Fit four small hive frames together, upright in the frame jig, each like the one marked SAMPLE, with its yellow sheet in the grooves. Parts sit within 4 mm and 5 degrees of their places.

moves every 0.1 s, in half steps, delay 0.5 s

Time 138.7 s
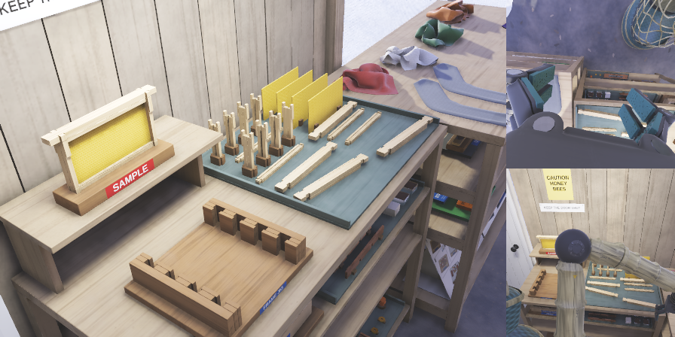C533 R666619538500600500425499434112e622503443

hold
B505500504
B517500514
B531501527
R489504505 B544502539
B552502544
R494500501 B552502544
B548502541
B538501532
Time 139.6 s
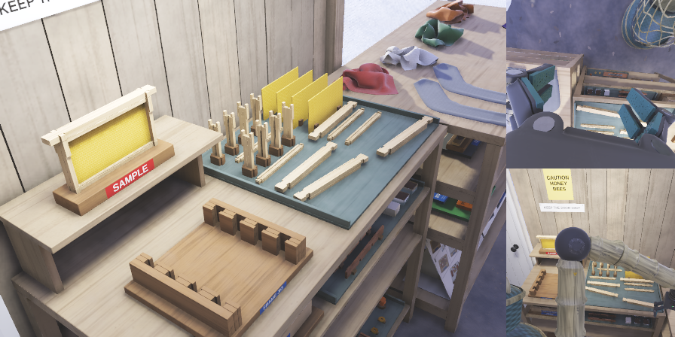C533 R654618544499600500428499430112e614502447

B525501520
R507496497
R511496495
hold
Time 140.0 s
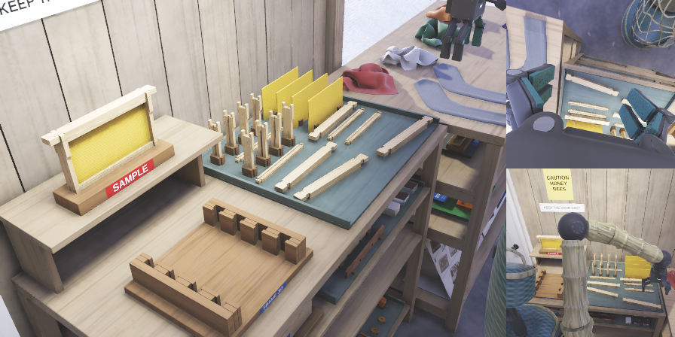C533 R613619559500600499438499422112e587503458

hold
hold
hold
hold
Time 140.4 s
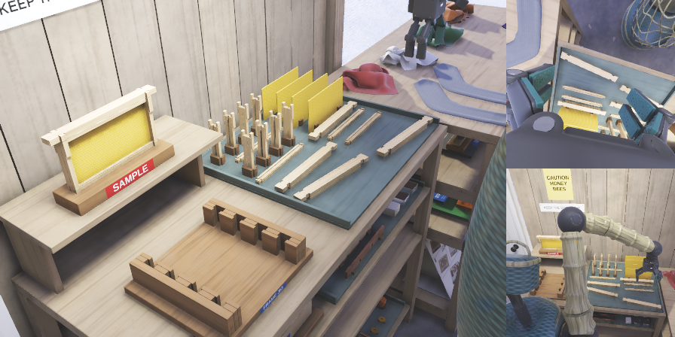C533 R602619562500600499441499420112e579503460

R495504502500508500460 B500500500
R485512506500518500460
R474522511500532500460
R466528517500546500460
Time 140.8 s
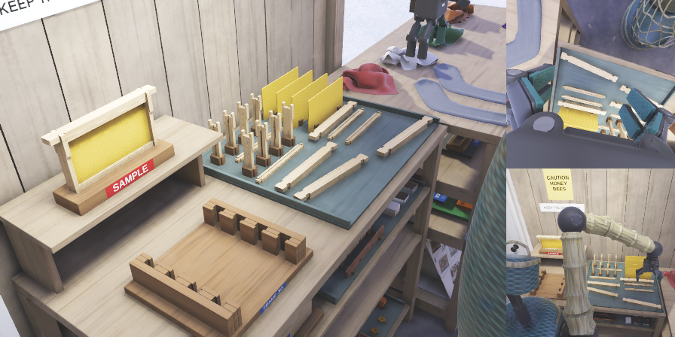C533 R602619562500600499441499420112e579503460

R459534520500556500460e427554519
R453540523502562499500e421562519
R451542524502564499500e427562519
R451540524500566500500e441556520
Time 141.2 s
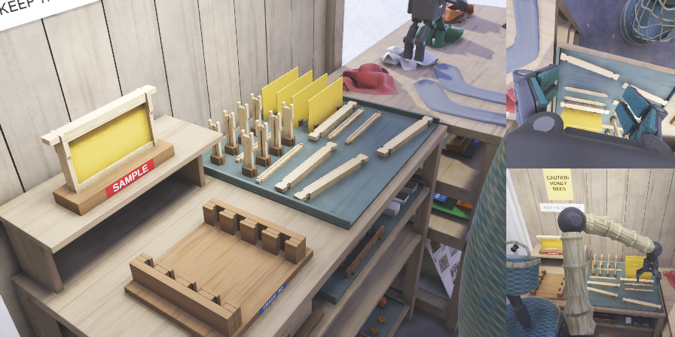C533 R599621564500600499430499428078e575505462

R454542525501566502500e467538523
R454542525503564501500e475532522
R453544523503564501500e482526523
R451546522501566502500e473536523
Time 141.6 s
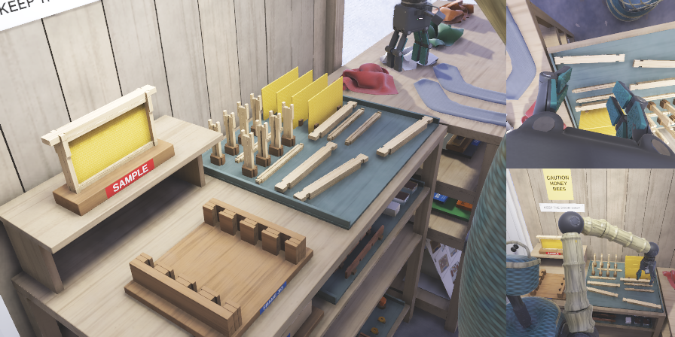C533 R589630569500600500406500466062e559518466

R453552523501564502500e464548522
R455560522500560500500e477538528
R466560517500546500500e489526529
R483552510503528501500e488524523
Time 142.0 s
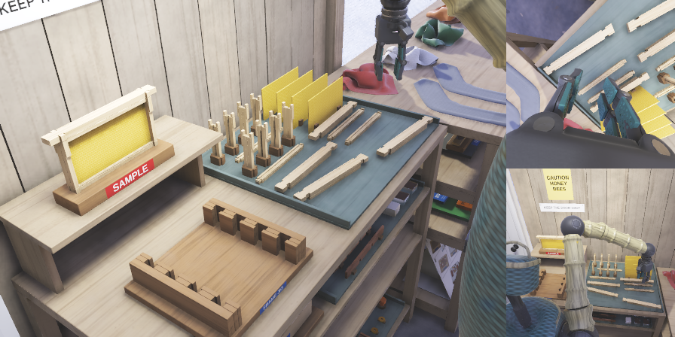C533 R579639574500600500401500515039e552526471

R495540502503512501500e491520515
R497526499e496512511
R499514498
hold
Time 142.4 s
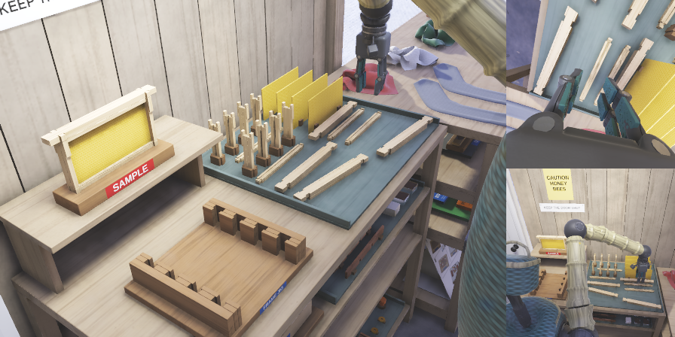C533 R569651579500600499416501555039e546535477

hold
hold
R500500500
R500502500
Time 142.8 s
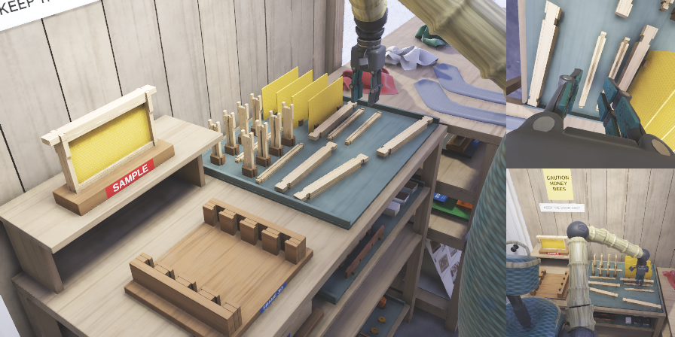C533 R569658579500600500419500559039e545538479

R500510500
R500522500
R500538500500498500500
R498552501e495522524
R498556501e493526525
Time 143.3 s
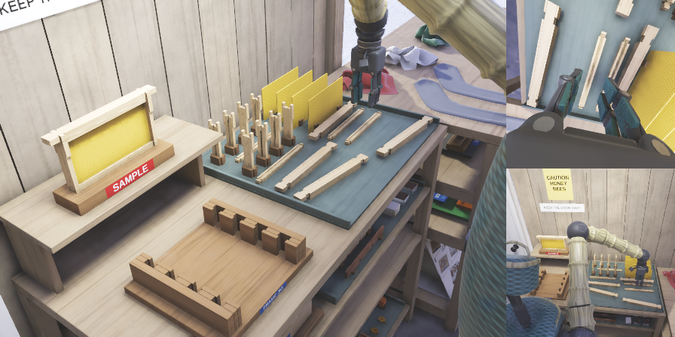C533 R569659579500600500419500559039e545538479

R500552500e493526523
R500546500e494522522
R501546497e496522521
R500538500e498516516
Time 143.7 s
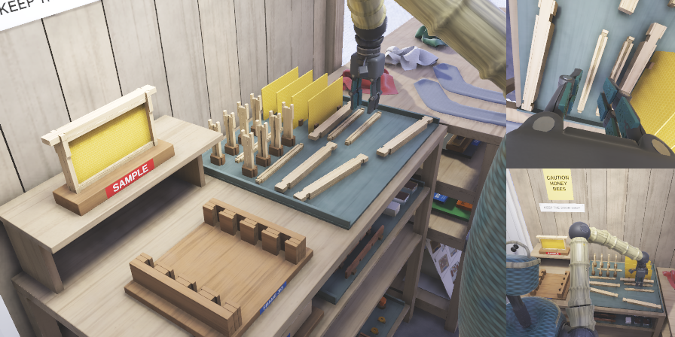C533 R568666579500600500419500558039e544541483

R500526500e499512513
R499512498e499506507
hold
hold
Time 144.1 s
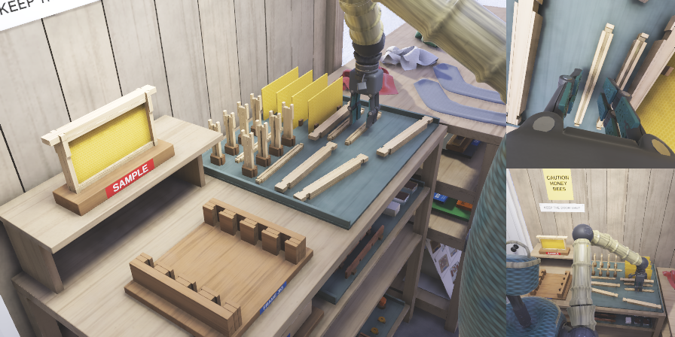C533 R568677579500600500419500558039e543546488

R500498500500500500461
hold
hold
hold
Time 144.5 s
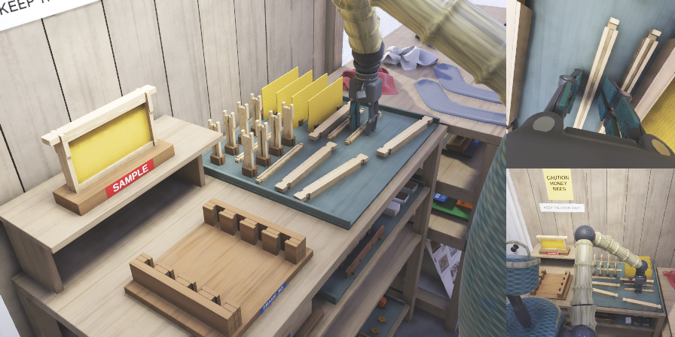C533 R568681579500600500419500558039e542548489

hold
hold
R499486498
R495472493
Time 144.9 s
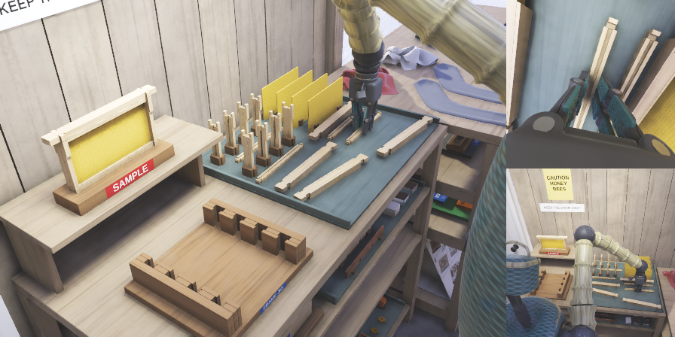C533 R568681579500600500419500558017e543548489

R481454478
R464444459e500460441
R447446440e520434436
R436456425e538422442
R430466421e544424446
R427476419e544434452
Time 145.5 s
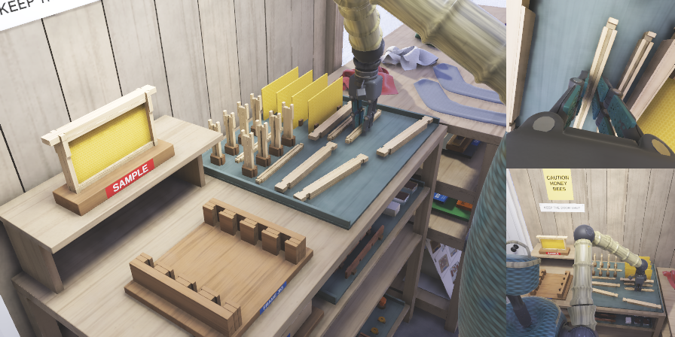C533 R568677578500600500419500558017e542545485

R424482418e544442461
R426484417e542448466
R426484417499500503500e539454470
R427486419e537460475
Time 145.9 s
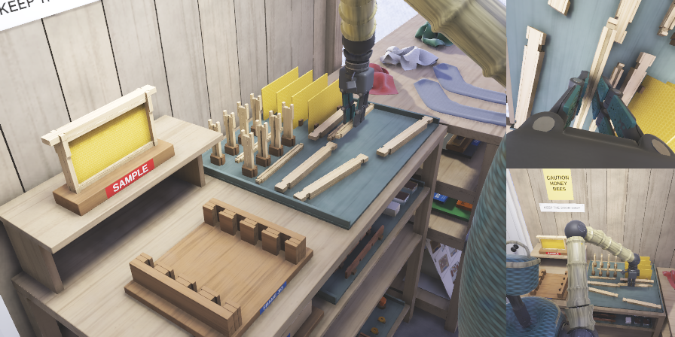C533 R556667565500600501419500558017e548530472

R427488419e535466480
R429488418e532470484
R428488416e521478478
R428488416e514484478
